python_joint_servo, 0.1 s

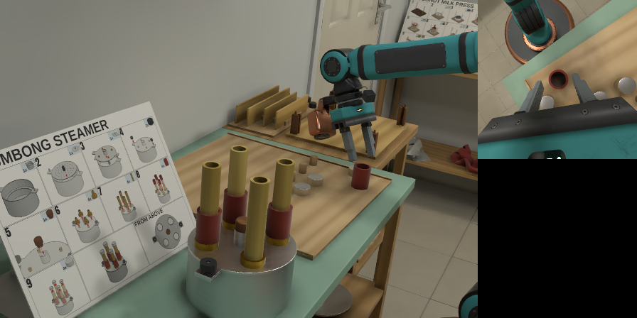R joints 8 -9 116 6 100 12, 450 -34 913, -44 17 -88, 36 93 0, 57. Camera -23 1442 1514, 45 -81 -39, -86 -51 7
arm.servo_j([0.147, -0.154, 2.032, 0.104, 1.740, 0.209])
arm.gripper.move(0.057)

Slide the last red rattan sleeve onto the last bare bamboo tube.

arm.servo_j([0.146, -0.146, 2.060, 0.104, 1.704, 0.206])
